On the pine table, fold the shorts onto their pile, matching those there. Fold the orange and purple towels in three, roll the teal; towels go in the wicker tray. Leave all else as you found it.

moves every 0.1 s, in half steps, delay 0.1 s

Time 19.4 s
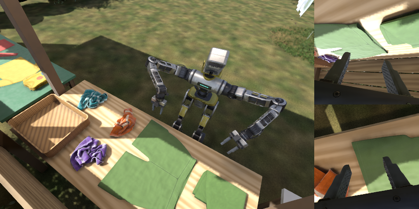C548 R514748451492599485586500449059e498686528 L627737371427561469531489406059e722697436

L520508495503494522500e525572519
L523514491517490518500e514566514
Re500498500 L524518487528486514500e507562505
L524522485538484511500
L520526487544484508500
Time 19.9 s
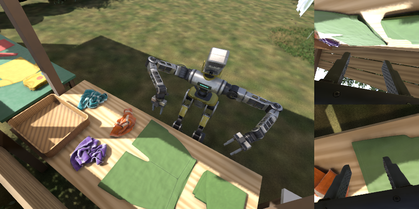C548 R514748451492599485586500449059e498686528 L632740369419551469539507408059e726715439

L511530490545486506500
L501530494547488504500
L490528497547490502500
L480526503546494498500
L471524506546496494500e456530462
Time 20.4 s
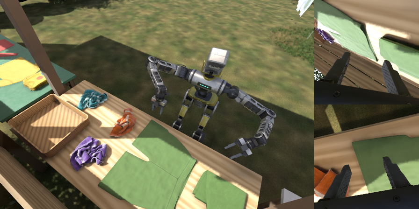C548 R514748451492599485586500449059e498686528 L633747367420557482547541422059e720727434

L461520509541496492500e452520458
L451516513539498491500e448514457
L440514516535502487500e439508454
L430514518530504484500e435500452
L424514521524506483500e433492455
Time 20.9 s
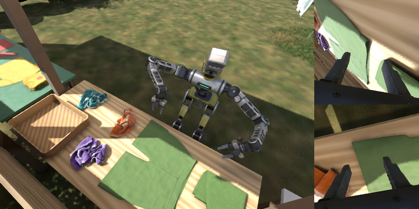C548 R514747451492599485586500449059e498686528 L622752370425566504553563444059e707732423

L420512523518506481500e431486457
L419510525511508478500e430480461
L423508525507508477500e430468463
L430506522503506477500e435462469
L438504519499504476500e440458476
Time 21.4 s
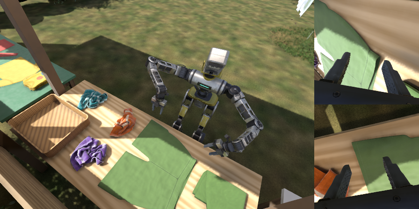C548 R514748451492599485586500449059e498686528 L599755377442579520563559450059e684725410

L448502515495504476500e438458478
L457500510490502475500e447454485
L465498507489500475500e450454489
L472492502487498478500e452450490
Re500502500 L479490495487498478500e457450496
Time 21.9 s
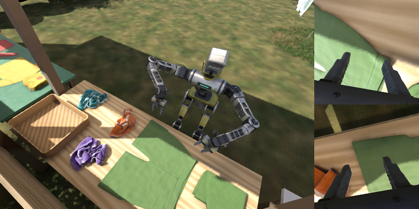C548 R514748451492599485586500449059e498686528 L587756380460590516572542445059e672716406

L484488490485496478500e460452500
L488486489483496480500e464458501
L492484487483494482500e470458504
L496484486486494484500e473458506
L498484484486494486500e477462507
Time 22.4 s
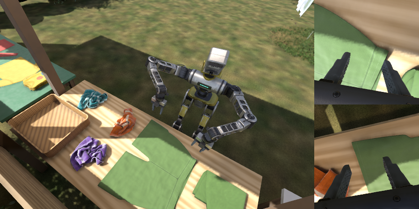C548 R514747451492599485586500449059e498686528 L583752378477597501580519444059e662703406

L500484484486494488500e481470507
L500484486486496490500e483472506
L500486488489496491500e485476506
L503488490491496493500e491482505
L501490494e490486503
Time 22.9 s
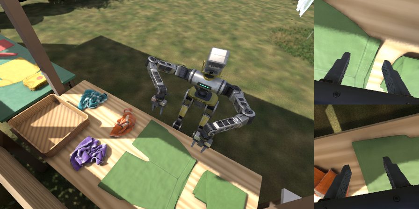C548 R514748451492599485586500449059e498686528 L583748374489599488585503447059e656694408

L501494496497498496500
L502496498498498498500
hold
L500500500
hold
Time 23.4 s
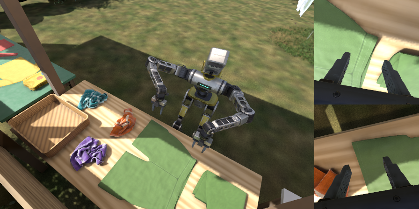C548 R514748451492599485586500449059e498686528 L584746373491598485585500448059e655693409

hold
R496514499500502500486 L498514498500500500486
R493528495 L495532495
R491548493 L493552491
R489560491500500502500 L490564489
R486566490 L490570489
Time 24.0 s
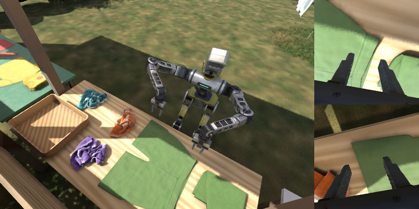C548 R513755450491599486585500448059e497689526 L582754372491599485585500448045e653698408

R486564490498502500500 L492570489
R489554493 L494556489
R493536495 L495538493
R495518497 L496520499e494506501
Le496498501
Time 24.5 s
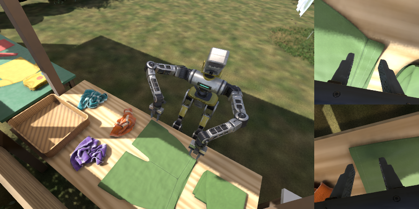C548 R510769448491598485585500447045e496694523 L581769369491599485585500448045e650705407

L500498500
hold
hold
hold
R500506500 L500506500
R500514500 L502514500
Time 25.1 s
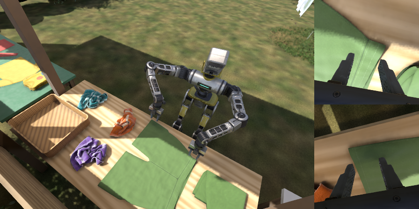C548 R510769448491598485585500447045e496694523 L580769369491598485585500448045e650705407

R498524500 L502524500
R498530500 L502530500
R498534500e501506490 L502536500
R498536498 L502536500
R498534498 L502536500
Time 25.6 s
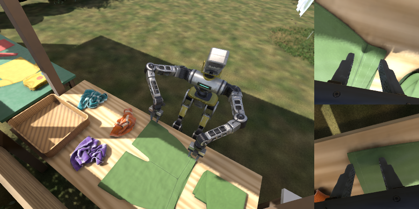C548 R509776448491598485585500447045e496697521 L581776369491599485585500448045e650709407

R496534501 L502532500
R498524500 L502526500
R500518500 L502518500
L502512502
hold
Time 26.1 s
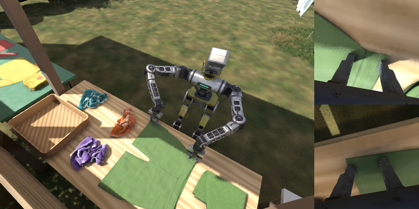C548 R509782448490598485585500447045e496699520 L581782369491598485585500448045e650711407

hold
R502508498500500500494 L500512502502502500493
R502508498500500500490 L498512502502502500490
R504508497 L496512503502500500500
R504508497502500498493 L495512505502500500493
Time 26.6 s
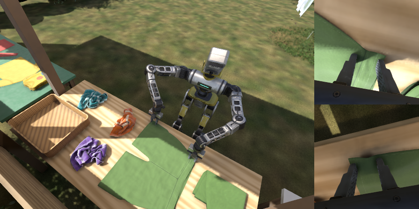C548 R509782447490598485585501447036e496699519 L581782369491598485585500448036e649711407

R506508497 L495512505
R506508497500500498495 L495510505502500500494
R506508497 L495510505
R506506497500500498495 L495510505502500500495
L493510505
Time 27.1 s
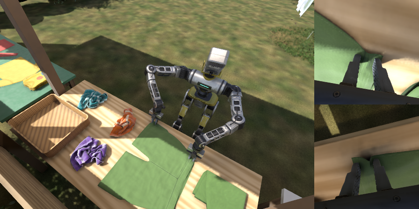C548 R510782447490598484585500447020e497699518 L580782370491598485585499448019e648711407

R506506499502500500494 L493510505502500502494
R506506497 L493510507
R506506497500500498495 L495510507500500500495
R506506497500500498500 L495510507
R504506499500500498495 L495510505502500500497
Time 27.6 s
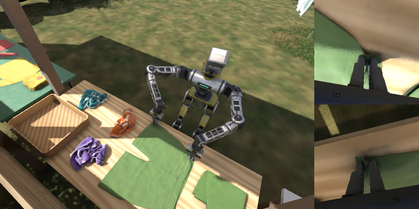C548 R511782446490598485585500447011e497699517 L579782371491598484585499448009e648711408

R506506499 L495510505
R506506499 L495510505
R506506497502500500500 L495508505
R506506497 L495508505
hold
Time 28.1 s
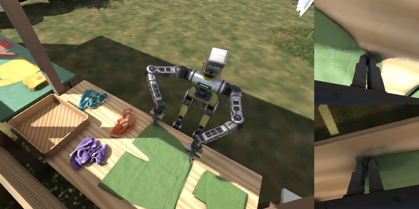C548 R512782445490598485585501447008e497699516 L578782371491598485585500448004e647711408

hold
hold
R502498502 L499504504e502494498
R503490504e500498502 L501498508e506488499
R505480507e499490510 L506488513
R508472511e500484514 L508480515
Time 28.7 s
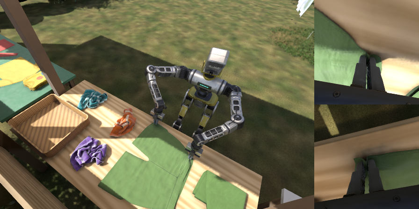C548 R513780446490598485585500447008e497698517 L578781373491599485585500448004e648709408

R508466513 L510478517
R508468515 L513480520
R511470519 L515480524
R513470520 L516482526500502500495
R513472522 L516484526
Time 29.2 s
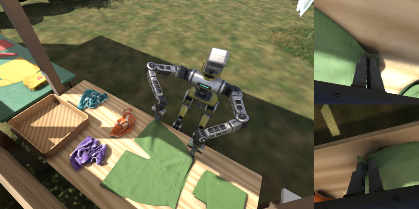C548 R515772450490598485585500447008e497694521 L581776378491598485585500448003e653706407

R515472524 L516486528
R518474528 L518486530
R518476530 L521488531
R518480530 L521492531
R518482528 L518494530e520486501
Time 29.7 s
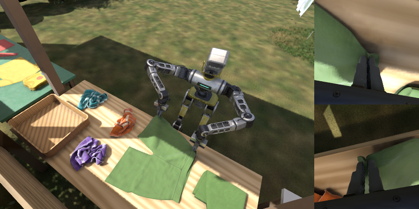C548 R520765457490598485585500447008e496692528 L586772385491598485585500447003e660703406

R513486522 L513496524
R510492517 L510498517
R505496509 L505500509
hold
hold
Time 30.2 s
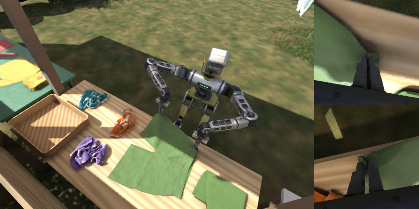C548 R523763461490598485585500447008e496692532 L589772390491598485585500447003e664701407

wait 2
R505498507 L505498505
R508492513502500500500 L508498513502498500500
R513486520504500497500 L513496520504498497500
R518482528506500497500e502490514 L518496528506500497500
R519478534506500497500e502490518 L521494533506500497500
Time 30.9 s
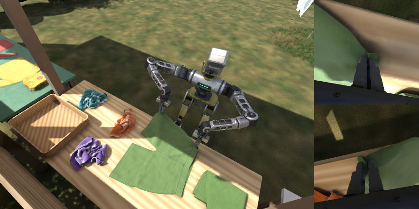C548 R525761464492599487585500447008e496691534 L591771393492599487585500448003e666700407

R521476535506500497500e501492522 L523494537506500497500
R521478535505500495500e501496522 L523494537505500495500
R521478535506500497500 L523494535505500495500
R521476535506500497500 L521492535505500495500
R523476535506500497500 L521492537506500497500
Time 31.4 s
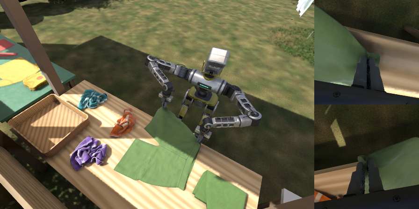C548 R530755473494599491585500447008e496690539 L596770402495599491585500448003e670699407

R523476535506500497500 L523494537506500497500
R523478535506500497500 L523494537506500497500
R521478535505500495500 L521494537506500497500
R519478536505500495500 L521494537505500495500e512492502
R519478534506500497500 L523494533505500495500e511488505
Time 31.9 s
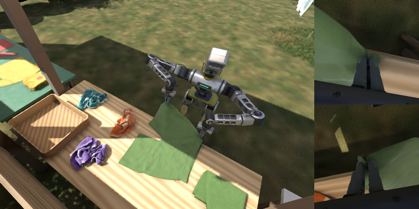C548 R536748483498600496585500447008e497690546 L603768413498600497585500448003e675698408

R518480530506500497500 L520494530506500497500
R515484522506500497500e505490507 L515496524504500497500
R510488517 L510496517502500498500
L505500509
hold
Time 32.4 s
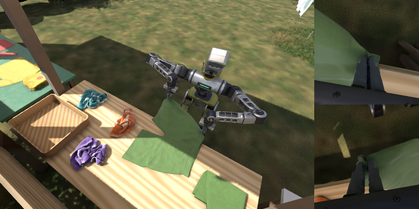C548 R540744489500600500585500447008e498688548 L607767419500600500585500448003e676696408

R500500500
hold
hold
R497492494 L498492498
R492484489 L497484494
R487474482 L494476489
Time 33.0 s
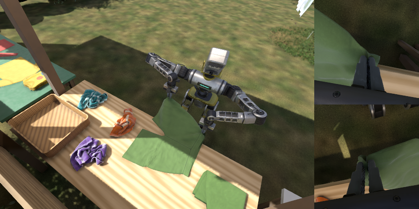C548 R539742488500600500585500447008e498688548 L607765419500600500585500448003e676696408

R484466474 L492470487
R481462468 L490466485
R479460467 L490466483
R479460465 L490468483
R479462465 L490470483
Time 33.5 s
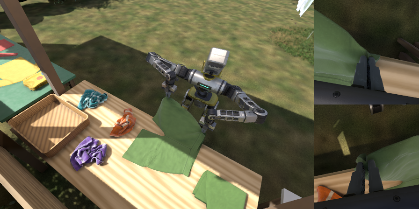C548 R534733480500600500585500447008e499683543 L604757415500600500585500448003e675693409

R479464463e509476479 L490472483
R477464463 L490474483
R476464461 L491478481
R476464461 L489480481
R474466461 L490480483
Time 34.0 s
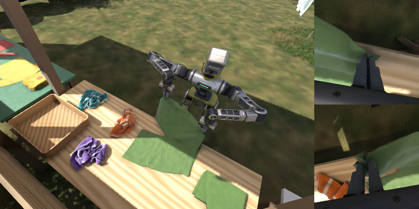C548 R529724471500600500585500447008e501679538 L602751411500600500585500448003e674691409

R474468461 L490482483
R477470463 L490484483
R479474465e511482474 L490488483
R482480472 L492492487
R487486480 L495496491
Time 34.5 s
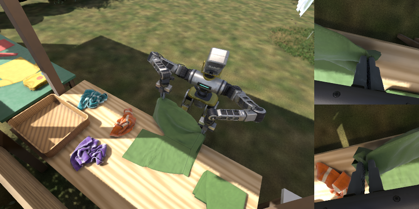C548 R523716461500600500585500447008e503675530 L599747406500600500585500448003e671690409

L497498496
R497498496
R500498500
hold
hold
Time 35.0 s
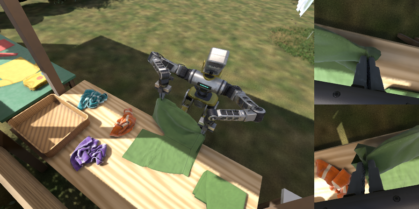C548 R521715459500600500585500447008e504674528 L598746406500600500585500448003e670690409

R500500500
B503500500
B513500500
B529500500
B543500500
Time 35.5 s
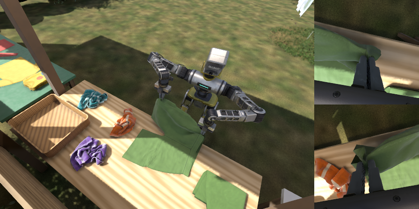C548 R519714455499600499585500447008e501674523 L596746401500600499585500448003e668690404

B553500500
B558500501
B557500501
B551500500
B540500500
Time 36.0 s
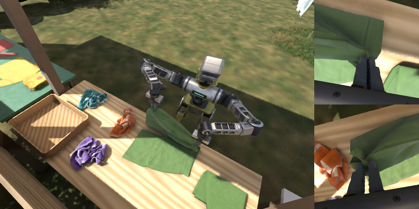C548 R504715429500600500585500447008e486674498 L581746375500600500585500448003e653690379

B525500500
hold
hold
hold
hold
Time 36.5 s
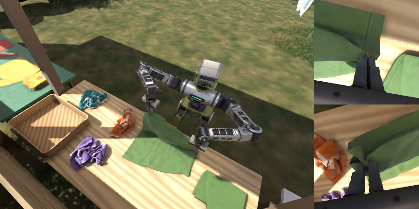C548 R501715424500600500585500447008e483674492 L578746371500600500585500448003e650690374

hold
hold
hold
hold
hold
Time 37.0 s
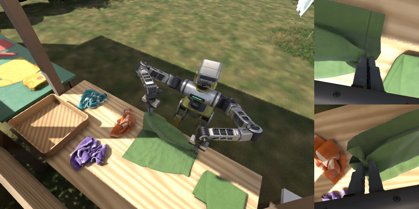C548 R501715424500600500585500447008e483674492 L578746370500600500585500448003e650690374

hold
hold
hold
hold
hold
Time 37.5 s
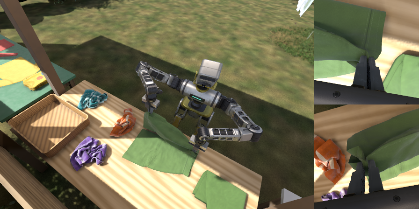C548 R501715424500600500585500447008e483674492 L578746370500600500585500448003e650690374

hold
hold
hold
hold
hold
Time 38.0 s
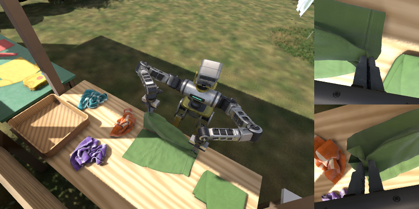C548 R501715424500600500585500447008e483674492 L578746370500600500585500448003e650690374

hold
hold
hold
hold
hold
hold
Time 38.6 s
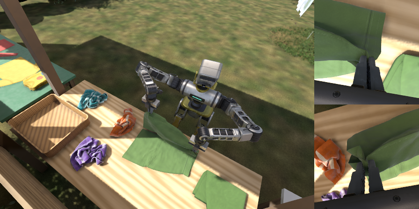C548 R501715424500600500585500447008e483674492 L578746370500600500585500448003e650690374

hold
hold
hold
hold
R495504493 L498502498
R490508483 L495504495502500500500
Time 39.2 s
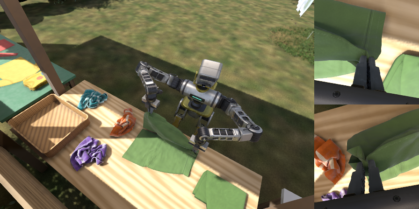C548 R501715423500600500585500447008e483674492 L578746370500600500585500448003e650690374

R482514474 L492508489504500497500
R477518467498500500500 L492510487506500497500
R474522461 L490512487506500497500
R474524457498500502500 L490512485504500497500
R472526457498500502500 L490514485504500497500
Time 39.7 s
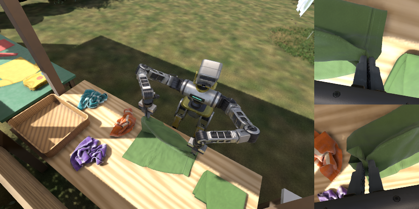C548 R495720414499600499585500447008e483676485 L576749367503600504585500448003e646692373

R472528459 L490516485506500497500
R474530461496498501500e504508473 L490514487505500495500
R474530461 L490514487505500495500
R475530463498500502500 L490516487506500497500
R477532463498500502500 L490516487506500497500
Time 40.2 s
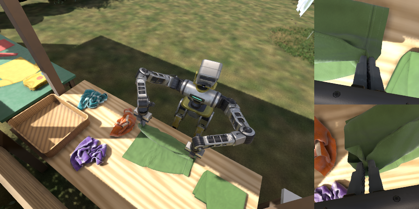C548 R488727405499600497585500448008e484678479 L573753364506599509585500448003e641694373

R477534465 L492516487506500497500
R477534467498500500500 L492516489506500497500
R479534467496500503500 L492516489506500497500
R481534468 L492516489504500497500
R480534470 L492518489506500497500
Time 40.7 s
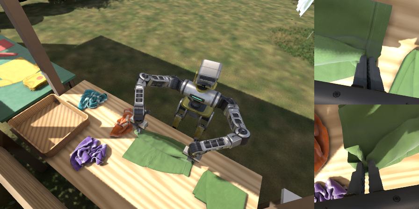C548 R483736395497600496585500448008e485683471 L571757360508599514585500448003e636698372

R480536470498500500500 L492518489505500495500
R482540470 L492518489505500495500
R482540470496500503500 L493518491506500497500
R482542472 L495520491506500497500
R484544474 L495520493506500497500
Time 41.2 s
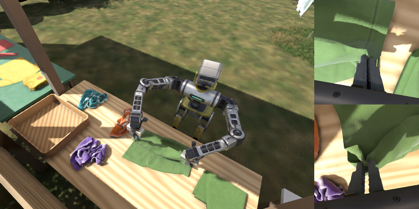C548 R477748387496600494585500448008e487691462 L569763357512597520585500448003e629702373

R484546474498500500500 L493520491505500495500
R484546474496500503500 L493522491507500495500
R484546474 L495522491507500495500
R485548476 L497522492506500497500
R487546480498500500500 L497522492506500497500
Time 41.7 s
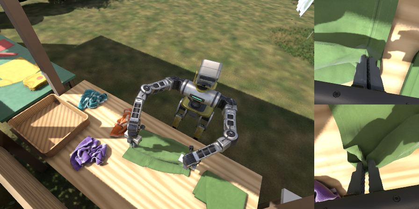C548 R473761380495600492585500448008e490699454 L567768355516595526585500448003e622707374

R489542481 L497520494506500497500
R492532485498500502500 L495514497504500497500
R495524491498500502500 L497510496502500498500
R497512496
hold
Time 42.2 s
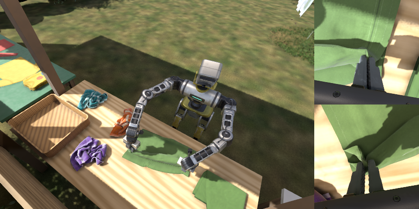C548 R471769377495599491585500448008e492704451 L567772354518594529585500448003e618710375

hold
hold
R498502498 L500502498
R497506494 L498504498
R497512492498500500500 L497508496
R495514491 L497510494
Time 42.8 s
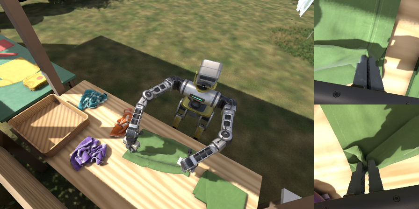C548 R471770376495599491585500448008e493706450 L566773353518594529585500448003e617711376

R493516491498500502500 L495510495
R494518489498500502500 L495510493
R492518489 L497512492
R492518487498500500500 L497512492
R492518489 L495510495
